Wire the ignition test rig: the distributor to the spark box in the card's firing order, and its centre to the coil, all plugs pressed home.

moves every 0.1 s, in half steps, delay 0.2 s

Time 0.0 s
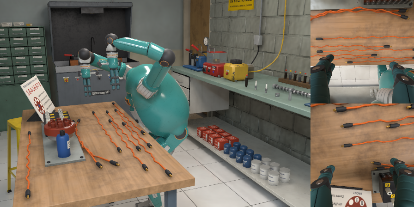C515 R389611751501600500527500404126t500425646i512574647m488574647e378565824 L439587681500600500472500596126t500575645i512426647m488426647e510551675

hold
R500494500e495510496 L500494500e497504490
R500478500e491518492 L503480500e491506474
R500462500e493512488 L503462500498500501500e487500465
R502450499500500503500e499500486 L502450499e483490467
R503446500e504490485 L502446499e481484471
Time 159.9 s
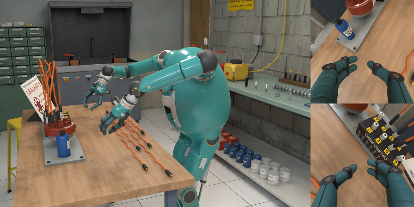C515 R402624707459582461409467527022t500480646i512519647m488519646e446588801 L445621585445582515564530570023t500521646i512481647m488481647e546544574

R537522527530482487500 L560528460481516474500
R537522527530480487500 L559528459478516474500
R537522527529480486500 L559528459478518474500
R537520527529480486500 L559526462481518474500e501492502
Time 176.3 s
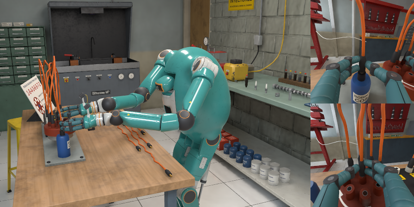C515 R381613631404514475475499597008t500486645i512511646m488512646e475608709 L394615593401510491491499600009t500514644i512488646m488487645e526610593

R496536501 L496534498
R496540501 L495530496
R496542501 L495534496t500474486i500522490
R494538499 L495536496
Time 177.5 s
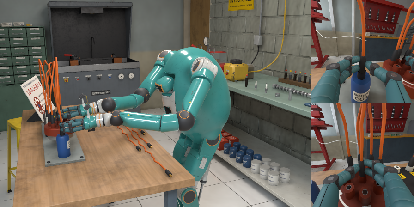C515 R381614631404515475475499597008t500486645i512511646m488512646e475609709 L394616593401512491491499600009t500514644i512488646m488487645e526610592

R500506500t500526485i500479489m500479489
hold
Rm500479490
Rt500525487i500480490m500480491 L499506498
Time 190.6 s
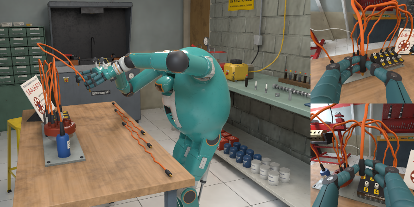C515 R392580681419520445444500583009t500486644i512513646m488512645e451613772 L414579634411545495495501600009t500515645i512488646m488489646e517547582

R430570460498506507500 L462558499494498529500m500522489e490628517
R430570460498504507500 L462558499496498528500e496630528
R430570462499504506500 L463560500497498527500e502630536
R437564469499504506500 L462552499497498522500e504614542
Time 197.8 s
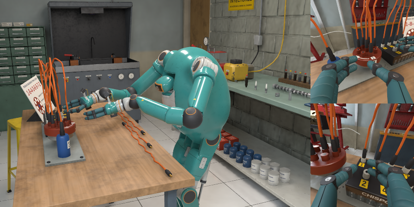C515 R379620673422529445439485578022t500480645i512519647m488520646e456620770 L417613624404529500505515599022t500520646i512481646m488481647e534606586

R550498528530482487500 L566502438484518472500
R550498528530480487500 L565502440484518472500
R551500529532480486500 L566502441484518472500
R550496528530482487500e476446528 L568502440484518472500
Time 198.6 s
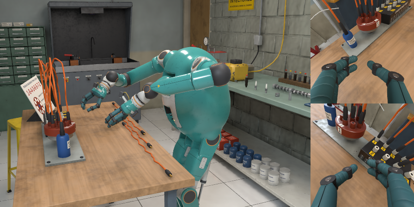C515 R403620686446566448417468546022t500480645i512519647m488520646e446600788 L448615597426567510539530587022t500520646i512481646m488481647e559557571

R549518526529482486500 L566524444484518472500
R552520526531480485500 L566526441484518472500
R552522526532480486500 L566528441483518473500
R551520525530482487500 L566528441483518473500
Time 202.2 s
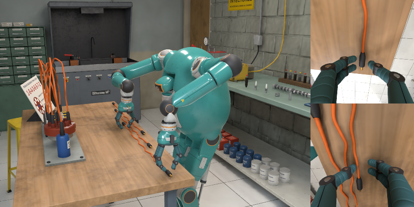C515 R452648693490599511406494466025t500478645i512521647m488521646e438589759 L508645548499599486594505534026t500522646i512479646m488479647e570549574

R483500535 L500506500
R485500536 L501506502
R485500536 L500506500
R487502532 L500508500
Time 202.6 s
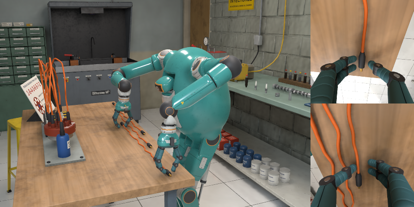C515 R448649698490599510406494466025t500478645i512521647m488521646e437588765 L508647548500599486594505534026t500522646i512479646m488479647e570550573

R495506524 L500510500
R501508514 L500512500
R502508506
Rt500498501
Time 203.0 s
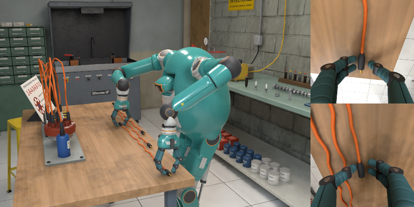C515 R445649705490599510406494466024t500479645i512521647m488521646e437587773 L508649548500599486594505534026t500522646i512479646m488479647e569551573

Rt500496502 L499508498
hold
R500506503503498500500t500495502 L497506500
R498502504503494500500 L497502502t500502501
R496498505501492502500t500494502 L495498504
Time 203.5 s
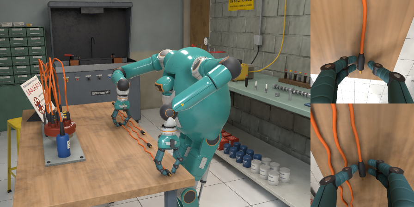C515 R445649705491599510406494466023t500481644i512521647m488521646e438587773 L508649548500599486594505534025t500521645i512479646m488479647e569551573

R494498505500492500500t500494502 L495498506
R492500503500492500500 L495498506498502501500
R494506502 L498504504
R497512500 L498510501
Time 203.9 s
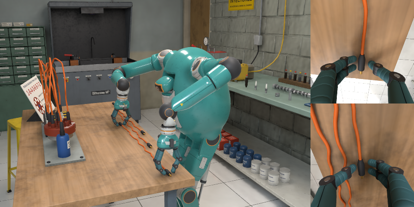C515 R445649706490599510408495462027t500477646i512521647m488521646e437586774 L508649549500599486594505534026t500522646i512479646m488479647e569551573

Rt500500501 L500510500t500500499
Rt500501500
hold
Lt500501501
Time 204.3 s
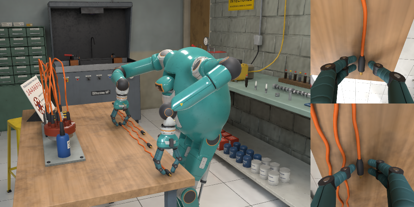C515 R444649706490599510409495460028t500475646i512521647m488521646e438586774 L507649549500599485594505533026t500522645i512479646m488479647e569551573

R497510500500500503500t500504500i500496500m500497500 Lt500499501i500504500m500505500
Rt500505500i500495500m500496500 Lt500498501
Ri500495500m500496500 Lt500497501i500505500m500505500
Rt500505500i500495500m500496500 Lt500497501i500505500m500505500
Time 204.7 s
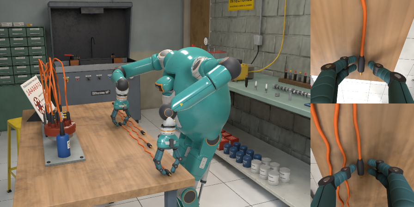C515 R444649706491599510409495459025t500476646i512519647m488519646e437586774 L508649549500599486594505533023t500521645i512480646m488481647e569551573

Rt500505500i500495500m500496500 Lt500496501i500505500m500502500
Rt500506500i500495500m500496500 Lt500496500i500505500m500500499
Rt500501500i500495500m500496500 Lt500495500i500505500m500499500
Ri500495500m500496500 Lt500494500i500505500
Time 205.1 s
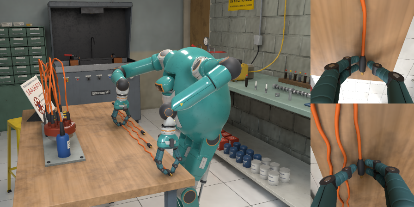C515 R445649707491599510409495459018t500478646i512513647m488515646e437586774 L508649549500599486594505534017t500520646i512486647m488485647e569551573

Ri500497500m500496501 Lt500497500i500500499
Ri500500499m500496501 Lt500489495i500508496m500508497
Rt500501500m500495500 Lt500479490i500516492m500516493
Ri500498499m500498499 Lt500472485i500523489m500521490
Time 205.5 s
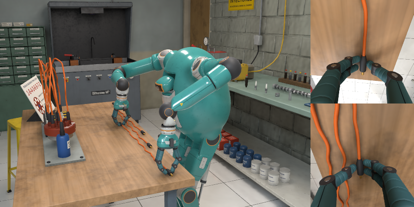C515 R444649706490599510409495459015t500478646i512510647m488510647e437586774 L508649549500599486594505534015t500518646i512488647m488484647e569551573

Rt500512496i500490497m500491496 Lt500474486
Rt500523490i500482492m500484491 Lm500518492
R497506500t500530485i500479489m500479488 L498502501t500475487
R499480496t500529486m500480489e496482495 L498478504
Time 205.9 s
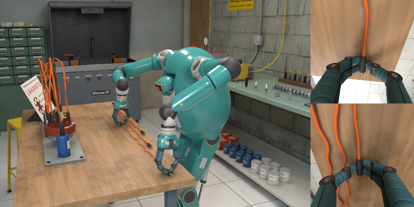C515 R444649706490599510409495459011t500479645i512508646m488507646e437586774 L507649549500599486594505533009t500515644i512489646m488488645e569551573

R503450490t500528487m500481490 L496450508
R506432488t500522490i500483492m500485492 L497432510t500480491i500519491m500514494
R508436491t500519492i500485493m500487493 L500438513t500483493i500517493m500512496
R505462494 L499464508
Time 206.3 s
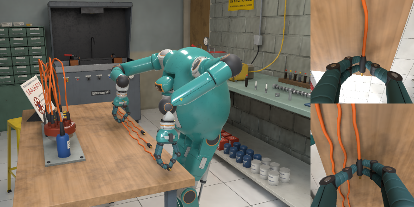C515 R444642705489599510409494460009t500480644i512507646m488507646e436583773 L507642550499599485594506534009t500515644i512489646m488488645e570548574

Rm500486494 L500490503m500512495
hold
R500500500
hold
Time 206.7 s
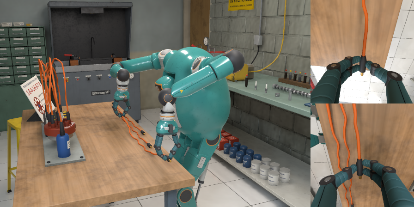C515 R445635704489599510409494460010t500480644i512508646m488507646e435579772 L507635552499599486594505534010t500516645i512489646m488488646e572544575

hold
hold
B500497500
B499490500
B499483500
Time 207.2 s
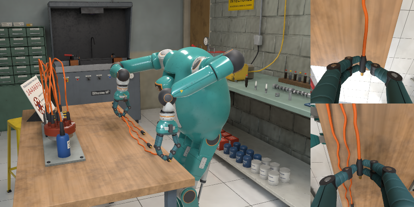C515 R445635704489599510409494460010t500480644i512508646m488507646e435578772 L507635552499599486594505534010t500516645i512489646m488488646e572544575

B498478500
B498479500
L500500500 B499485500
hold
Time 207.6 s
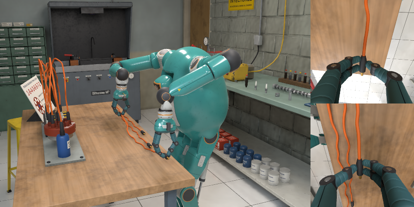C515 R443635712489599510409494460010t500480644i512508646m488507646e434578778 L505635559499599486594505534010t500516645i512489646m488488646e571544582

hold
hold
Rt500519493i500484492m500487494
hold
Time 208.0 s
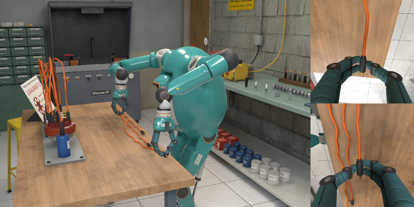C515 R442635714489599510409494460010t500480644i512508646m488507646e433578782 L504635561499599486594505534010t500516645i512489646m488488646e570544585

hold
hold
hold
hold
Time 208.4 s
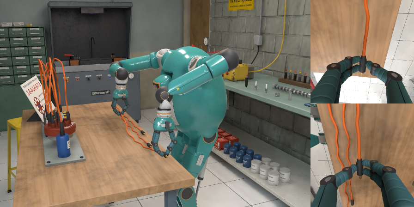C515 R442635714489599510409494460010t500480645i512508646m488507646e433578781 L504635562499599486594505534010t500516645i512489646m488488646e570544585

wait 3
L500500500
hold
R497492502497500500500 L495492504502498503500
R491482504493500498500i500483491 L487482510505492506500
R483466507486498495500 L477466519507486512500
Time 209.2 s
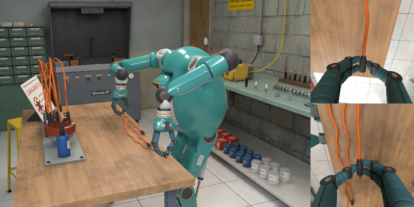C515 R442635714489599510409494460010t500480645i512508646m488507646e433578782 L504635562499599486594505534010t500516645i512489646m488488646e570544585

R477452512481498491500 L466450528510480517500i500518492
R471442514478498491500 L459440533511474522500
R469438515476496491500 L458438534512472523500
R467438517476496491500 L456438535514474522500
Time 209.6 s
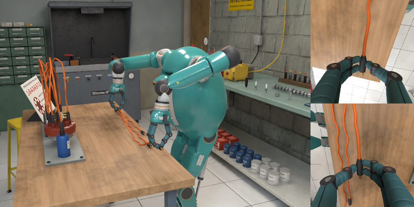C515 R438626716494600498409494460010t500480645i512508646m488507646e433575789 L497626566490599491588513546010t500516645i512489646m488488646e571541586

R467436517476498491500 L458436534514474522500
R468438514476498491500 L456436535513474525500
R469438515474496489500 L457438537513474525500
R469438515474496489500 L457438537514474522500
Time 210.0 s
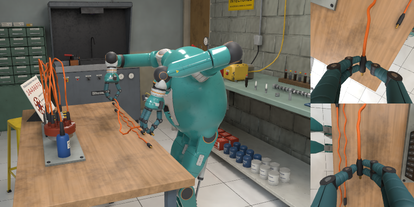C515 R431612719501598480409493459010t500480645i512508646m488507646e436570802 L487612574474596496573523564010t500516645i512489646m488488646e574537588

R466438515476498491500 L458438534514472522500
R466440515476498491500 L458438534515472524500
R468438514476498491500 L456438535513474525500
R471438514476496491500 L457438537512474523500
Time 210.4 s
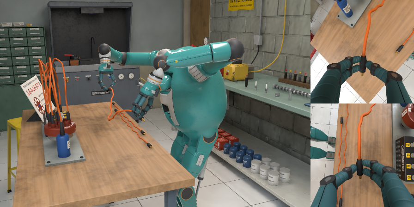C515 R424598721509592462409492458010t500480645i512508646m488507646e440567811 L477598582457590498553527580010t500516645i512489646m488488646e576534590

R469440515476496491500 L457438537512474523500
R468442511476498491500 L454442539512474523500
R469444505476502491500 L452446543515474524500
R470458490478508491500 L448460551514472522500
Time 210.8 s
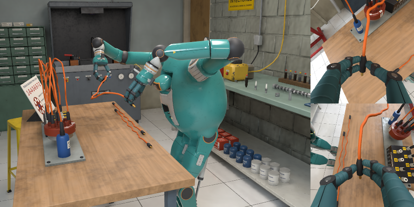C515 R417584724517582446410491458010t500480645i512508646m488507646e442565815 L467584589442582495531527591010t500516645i512489646m488488646e576533590

R473474473480516493500 L439474562511472519500
R473486460481522494500 L432486570510472517500e407552469
R473492453482526493500 L429490575510470517500
R474492447482528493500 L427492579509470518500
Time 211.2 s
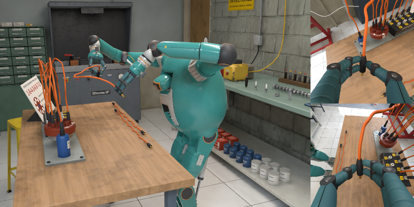C515 R411576720516571432406490467010t500480645i512508646m488507646e442566814 L454576601432572489507521597010t500516645i512489646m488488646e567539586

R475494449482528493500t500521491i500480489m500486494e495508494 L428494578509472518500
R475494449481528494500t500524489i500478488m500484493 L428492578510470517500i500519490
R475492449481528494500t500527487i500476486m500482491 L428492581510470517500t500483493i500518491
R476492448481528494500 L426492582509470518500t500482492i500519490e359522555
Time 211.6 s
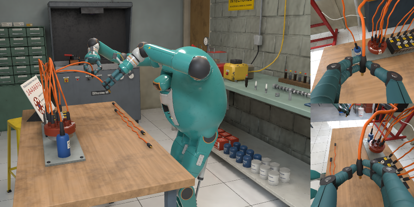C515 R405574709505561421401493489010t500480645i512507646m488507646e440568812 L438574618426564478483514598010t500516645i512489647m488488646e540551583

R476494451481528494500 L427496579509472516500e370514569
R474504455479524495500 L431502571506472518500i500518491e388516573
R467520459480522497500 L434516559501472519500
R462542469481518501500t500526487 L439532542494474519500t500479490i500520489m500514493e419546572
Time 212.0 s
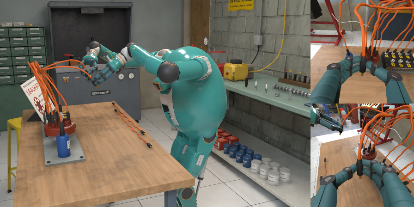C515 R399572697490550414401498510009t500481645i512507646m488507646e439571808 L421572636425556465460504592010t500516645i512489646m488488645e509557594

R457558475479512505500t500525489i500477487m500483492 L444546529488474521500t500482492i500519491m500512495e432576573
R455568479479510508500t500526487i500476486m500482491 L447556519484474522500t500480490i500520489m500514493e448590574
R455568479479510508500t500524489i500478487m500484492 L447556516482474523500t500477488i500522488m500516492e458590578
R454568482479510508500i500477487 L449556515483474520500t500475487i500524487m500517492e467586584
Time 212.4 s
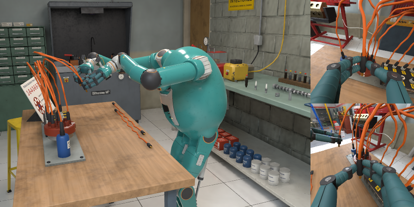C515 R390582690479536409402499522009t500481645i512507646m488507646e439580805 L408580644426542447442501582010t500516645i512489646m488489645e491568610

R454572482479510508500t500520492i500481489m500487494 L449558515483474520500e476586592
R455570479479508508500t500522490i500479488m500486493 L449556515482474523500e484584599
R456568478480508507500t500523489i500478487m500484492 L450556512484476522500e494582609
R462566476486508505500t500519492i500481490m500488494 L455554503486480515500e502574600
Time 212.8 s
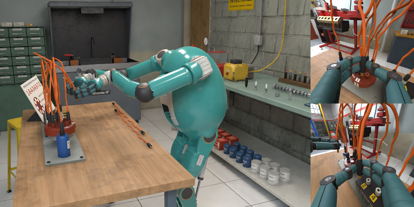C515 R380597686471520406404498529009t500480645i512507646m488507646e442596799 L397592647434523429427501568009t500516644i512489646m488489645e483587628

R470550473489506506500t500522490i500479488m500486493 L463544490490486510500e510558584
R477544469t500519492i500481490m500488495 L471542477495494506500e514544556
R485534466498502501500i500482490 L476536471e514530532
R490526470 L481530471e510520517
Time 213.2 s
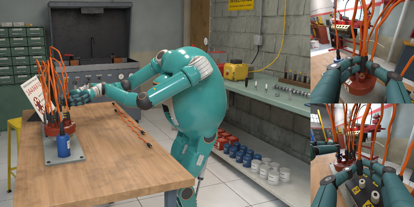C515 R372610680466509406406498534009t500480645i512507646m488507646e447610786 L388602647443510419418498557009t500516644i512489646m488489645e482602650

R493518480 L487522480e506514511
R496508491 L493510490t500479490i500521489m500514494e502506506
Lt500484493i500518491m500511495e501502502
hold
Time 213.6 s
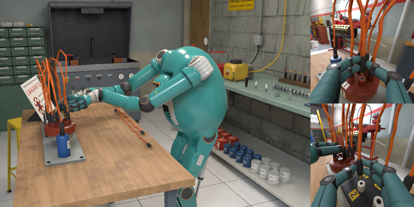C515 R370615675466509407406497534010t500480645i512507646m488507647e447612777 L385607642442509419418498558009t500516645i512489646m488489645e485607655

hold
L500500500499500498500t500483493
hold
L500498500e502506509
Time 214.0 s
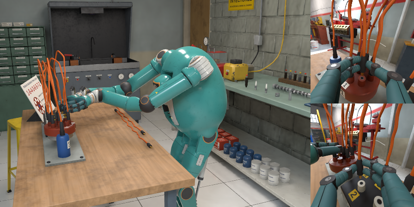C515 R370615674465509407406497534010t500480645i512508646m488507647e448612776 L385608642442509419418498558010t500516645i512489646m488489645e485607656

Le507516520
Le510520527
Le511520532
L500500497e512516533
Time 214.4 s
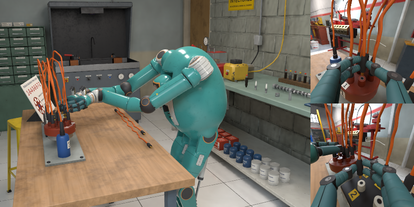C515 R370615674465509407406498534010t500480645i512508646m488507647e447612776 L385607642442509419418498558010t500516645i512489646m488489645e486608658

Le512514533
hold
hold
hold
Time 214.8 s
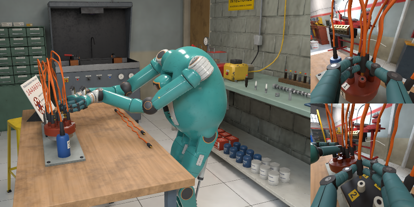C515 R370615674465509407406497534010t500480645i512508646m488507647e447612776 L385607642442509419418498558010t500516645i512489646m488489645e488612665

hold
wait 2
R500506507504500499500 L501502504501498502500
R500512513508500497500 L500506507
R499514506 L499510506
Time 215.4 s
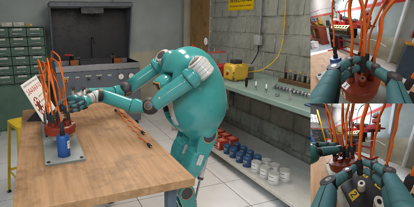C515 R370615674465509407406497534010t500480645i512508646m488507647e448612776 L385607642442509419418498558010t500516645i512489646m488489645e488612665

R498514497 L499516498
R498514494 L496516495
R498512494 L496514495
R500516497 L499514498
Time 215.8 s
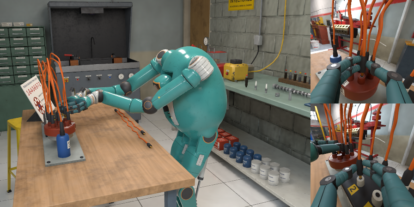C515 R369618676466512407406498534010t500480645i512508646m488507647e447612777 L385610643443509418418498557010t500516645i512489646m488489645e488612666

R500516500 L500520500t500481492i500519490
R500516500 L500518500t500479490i500521489m500514494
Rt500521491i500479488m500486493 Lt500476488i500523488m500516493
Rt500524490i500477487m500483492 Lt500475487i500524487m500517492
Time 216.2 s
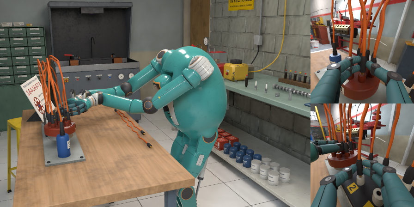C515 R369620675466512407406497534010t500480645i512508646m488507647e448613775 L384612642443508418418497557010t500516645i512489646m488489645e488612666

Rt500526487i500475485m500481490
hold
hold
R499512498m500482491 L499512498
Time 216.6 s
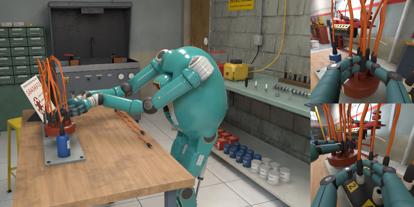C515 R369622675466512407406498534009t500481645i512507646m488507647e448613775 L384613642443508418418497557009t500516645i512490646m488489645e488612666

R497518500 L497520500
R498524501 L497524500e504506512
R497530500 L499528498e507510520
R497532500 L498530497e508512524
